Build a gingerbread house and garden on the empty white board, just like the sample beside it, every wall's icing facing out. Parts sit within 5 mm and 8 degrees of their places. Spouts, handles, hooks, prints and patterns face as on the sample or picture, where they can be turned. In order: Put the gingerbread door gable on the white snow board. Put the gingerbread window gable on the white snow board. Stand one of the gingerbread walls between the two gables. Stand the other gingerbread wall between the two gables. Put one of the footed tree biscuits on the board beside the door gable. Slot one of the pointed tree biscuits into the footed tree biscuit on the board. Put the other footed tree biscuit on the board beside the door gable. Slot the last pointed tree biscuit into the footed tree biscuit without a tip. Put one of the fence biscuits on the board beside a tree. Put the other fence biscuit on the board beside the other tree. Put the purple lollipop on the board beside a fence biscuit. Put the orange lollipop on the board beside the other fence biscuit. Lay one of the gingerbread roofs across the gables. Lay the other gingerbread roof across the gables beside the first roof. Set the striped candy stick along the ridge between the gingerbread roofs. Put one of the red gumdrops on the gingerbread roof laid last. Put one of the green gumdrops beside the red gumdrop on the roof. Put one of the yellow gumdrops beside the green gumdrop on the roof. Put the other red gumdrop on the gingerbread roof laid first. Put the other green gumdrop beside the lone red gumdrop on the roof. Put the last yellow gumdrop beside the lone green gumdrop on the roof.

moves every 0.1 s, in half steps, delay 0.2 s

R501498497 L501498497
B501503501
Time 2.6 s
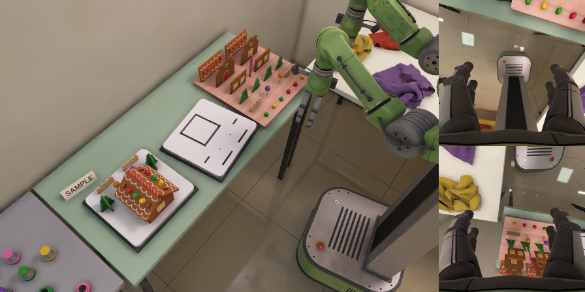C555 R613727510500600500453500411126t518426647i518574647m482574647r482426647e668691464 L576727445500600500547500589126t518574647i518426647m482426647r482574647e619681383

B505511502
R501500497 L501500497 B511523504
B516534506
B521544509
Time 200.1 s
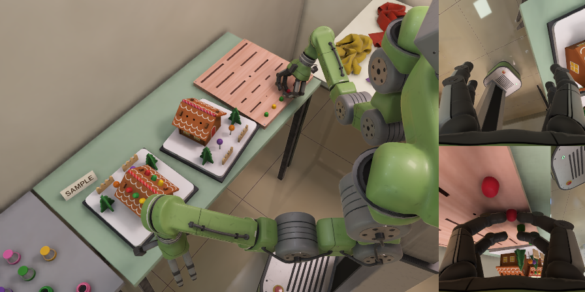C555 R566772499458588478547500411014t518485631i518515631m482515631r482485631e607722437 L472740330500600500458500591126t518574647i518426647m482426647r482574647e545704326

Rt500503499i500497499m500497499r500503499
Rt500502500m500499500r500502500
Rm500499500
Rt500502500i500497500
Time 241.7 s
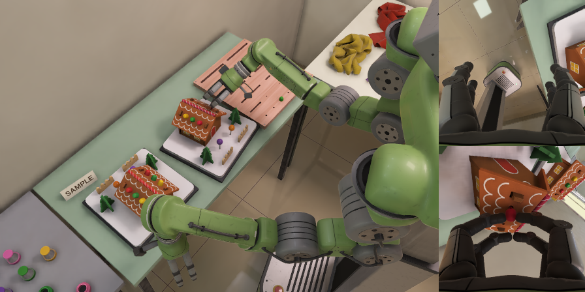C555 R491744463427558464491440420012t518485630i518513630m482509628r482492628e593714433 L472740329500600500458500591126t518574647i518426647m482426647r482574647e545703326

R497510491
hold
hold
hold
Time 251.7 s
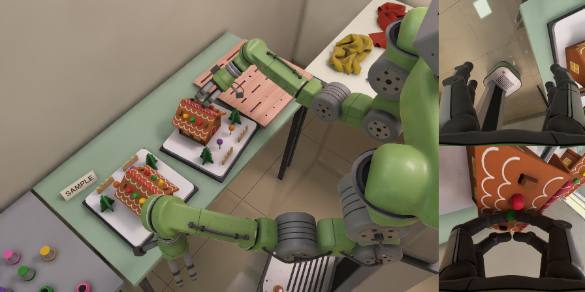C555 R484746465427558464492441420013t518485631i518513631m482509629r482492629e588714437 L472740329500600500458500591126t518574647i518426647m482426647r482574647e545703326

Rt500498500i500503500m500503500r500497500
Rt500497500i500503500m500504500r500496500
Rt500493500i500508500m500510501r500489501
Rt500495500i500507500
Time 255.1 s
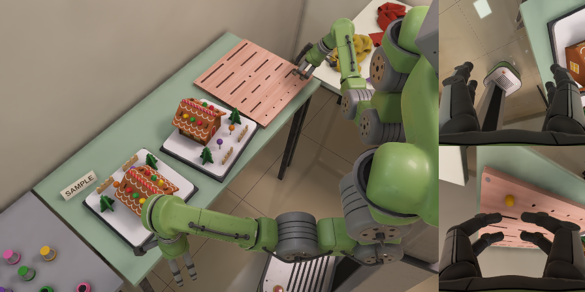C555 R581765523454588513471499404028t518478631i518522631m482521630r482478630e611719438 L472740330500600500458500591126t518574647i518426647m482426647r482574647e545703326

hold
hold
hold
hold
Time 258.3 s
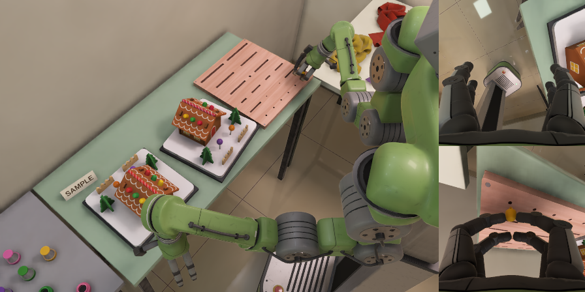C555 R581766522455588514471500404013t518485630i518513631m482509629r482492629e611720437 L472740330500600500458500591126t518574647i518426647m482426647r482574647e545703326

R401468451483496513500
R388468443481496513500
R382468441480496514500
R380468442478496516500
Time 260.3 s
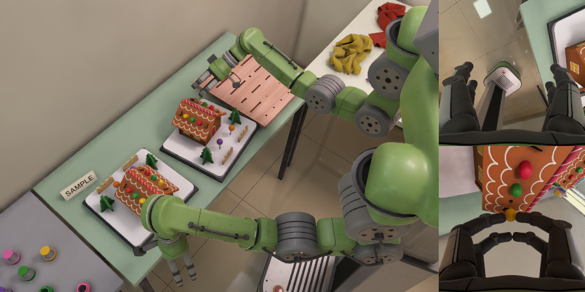C555 R481741472426558464492440420012t518485630i518513630m482508628r482492629e583711442 L472740329500600500458500591126t518574647i518426647m482426647r482574647e545703326

Rt500502499
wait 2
R500504496501502502500
R497510492
R497510492
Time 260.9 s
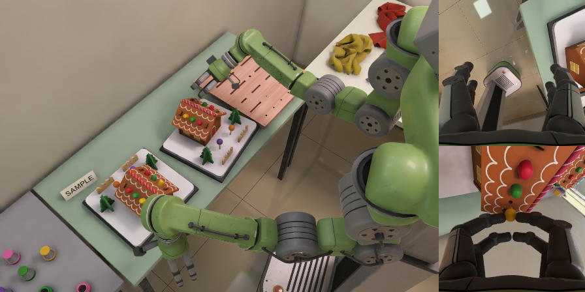C555 R480741472426557464492440420012t518485630i518513630m482508628r482491629e583712442 L472740329500600500458500591126t518574647i518426647m482426647r482574647e545703326

R498504494
hold
hold
hold
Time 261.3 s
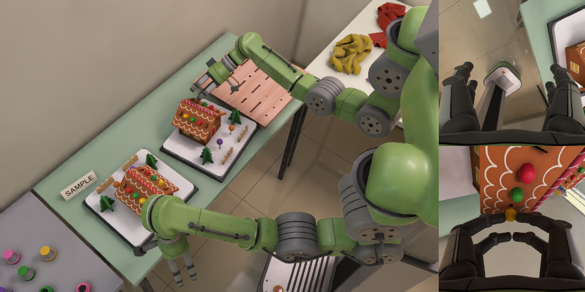C555 R480743471425557465492440420012t518485630i518513630m482508628r482491629e584713441 L472740329500600500458500591126t518574647i518426647m482426647r482574647e545703326

hold
R499502498
R497504497
R496504495
R496504495
R497508492
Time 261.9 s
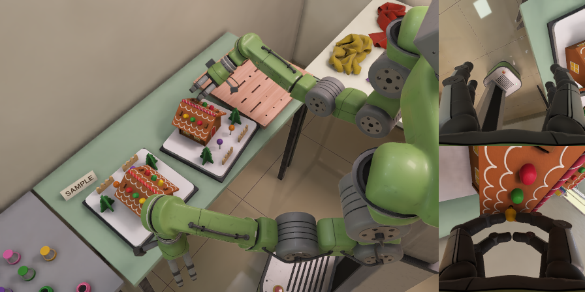C555 R479744471425556465492440420012t518485630i518513630m482508628r482491629e583713441 L472740329500600500458500591126t518574647i518426647m482426647r482574647e545703326

R499510492
R500506494
hold
hold
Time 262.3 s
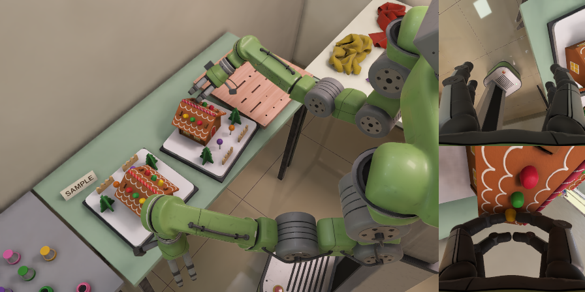C555 R478745469425556465492440420012t518485630i518513630m482508628r482491629e583714441 L472740329500600500458500591126t518574647i518426647m482426647r482574647e545703326

hold
Rt500501500i500498499
Rt500501500i500499500
Rt500499500i500501500m500501500r500499500
Rt500498500i500502500m500502500r500498500
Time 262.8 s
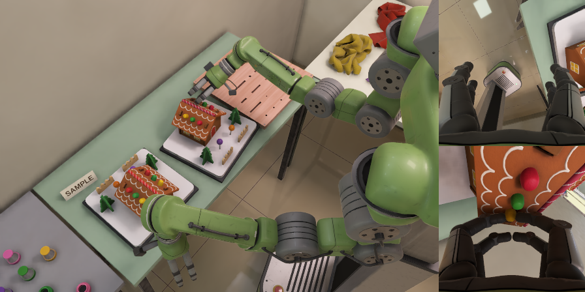C555 R478746469425556465492440420013t518484631i518513631m482508628r482491629e583714441 L472740329500600500458500591126t518574647i518426647m482426647r482574647e545703326

Rt500497499i500503499m500503500r500497500
Rt500497499m500504500r500496500
Rt500493500i500508500m500511501r500489501
Rt500491501i500510501m500515502r500486502
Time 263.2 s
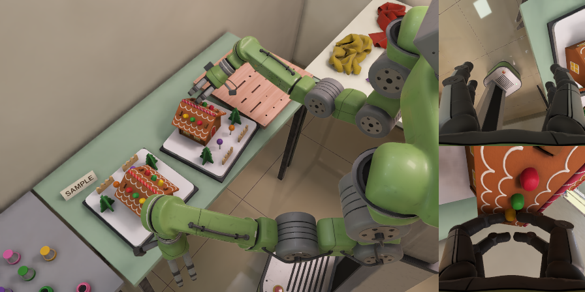C555 R478746469425556465492440420017t518482630i518515630m482510628r482489629e583714441 L472740329500600500458500591126t518574647i518426647m482426647r482574647e545703326

Rt500494501
Ri500506500r500492501
hold
Rt500494503i500499499m500499500r500501500
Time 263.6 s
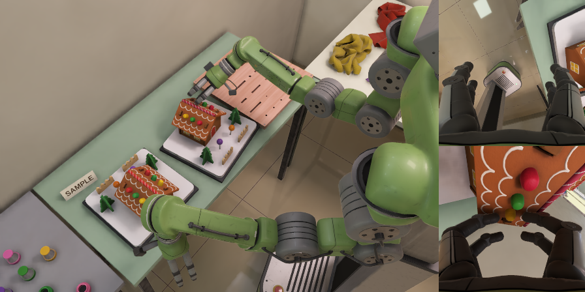C555 R478746469425556465492440420034t518474631i518524631m482524630r482477630e583714441 L472740329500600500458500591126t518574647i518426647m482426647r482574647e545703326

R503496501t500500499i500501500m500501500r500499500
R506490504
R512478508i500501500
R521462511501500497500
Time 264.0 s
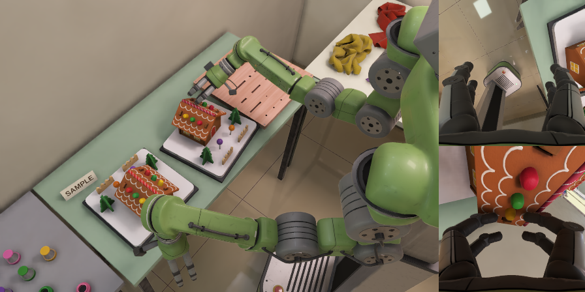C555 R478745469426557465492440420038t518472632i518525630m482525630r482475631e583714441 L472740329500600500458500591126t518574647i518426647m482426647r482574647e545703326

R532444507503496497500
R543426501502494495500
R550416497504492494500
R555408493506490493500
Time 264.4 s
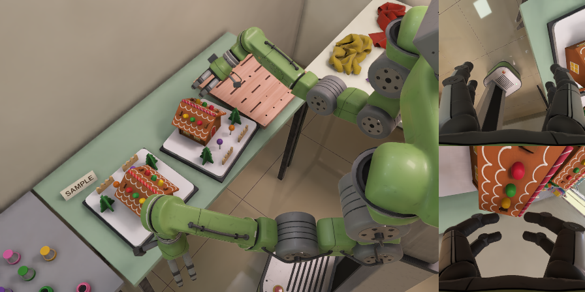C555 R483737471427558464492441420037t518474630i518526630m482526630r482474631e584711441 L472740330500600500458500591126t518574647i518426647m482426647r482574647e545703326

R553412489505488492500
R549420488504488492500e502468506
R539438490502490495500e501480508
R528456494e500490506
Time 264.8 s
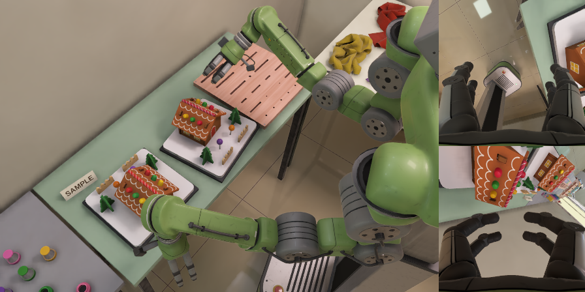C555 R493719470432563462495445417037t518474630i518526630m482526630r482474631e587705441 L472740329500600500458500591126t518574647i518426647m482426647r482574647e545703326

R516474496501496497500e498494505
Re498496505
hold
hold
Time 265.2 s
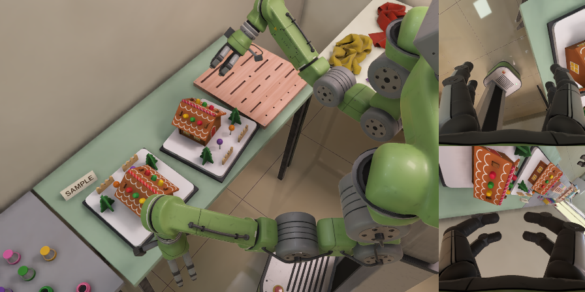C555 R498712469435565461496446416037t518474630i518526630m482526630r482474631e588702442 L472740330500600500458500591126t518574647i518426647m482426647r482574647e545703326

hold
hold
hold
hold
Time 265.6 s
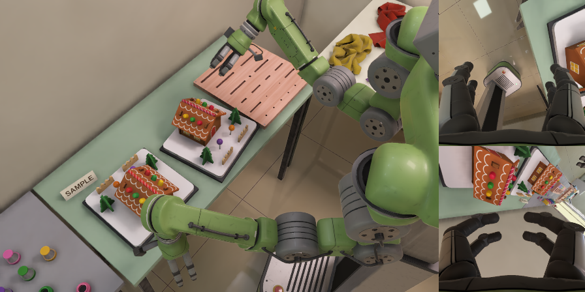C555 R498712469435565461497446416037t518474630i518526630m482526630r482474631e587702442 L472740330500600500458500591126t518574647i518426647m482426647r482574647e545703326

hold
hold
hold
hold
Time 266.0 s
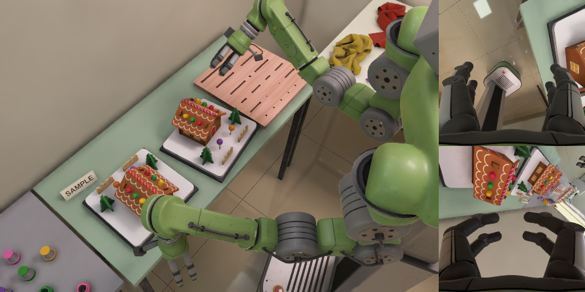C555 R498712469435565461497446416037t518474630i518526630m482526630r482474631e587702442 L472740330500600500458500591126t518574647i518426647m482426647r482574647e545703326

done
